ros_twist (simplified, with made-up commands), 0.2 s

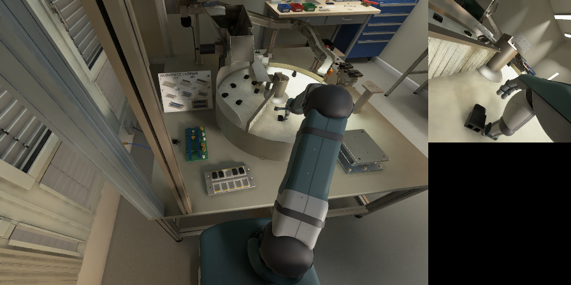R 710 -301 256, 19 -9 -98, 88 -43 21, 70, tips 15 4 125, 24 89 126, 7 89 125. Base. Camera 15 167 919, 62 -5 -79, -8 -100 0

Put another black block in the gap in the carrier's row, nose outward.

twist: {linear: {x: -0.016, y: 0.014, z: 0.016}, angular: {x: 0.00, y: -0.01, z: 0.01}}
gripper: {position: 0.070}
thumb: {thumb_x: 0.000, thumb_y: 0.000, thumb_z: 0.000}
index: {index_x: 0.000, index_y: 0.000, index_z: 0.000}
middle: {middle_x: 0.000, middle_y: 0.000, middle_z: 0.000}
cmd_vel: {linear: {x: 0.000, y: 0.000}, angular: {z: 0.00}}
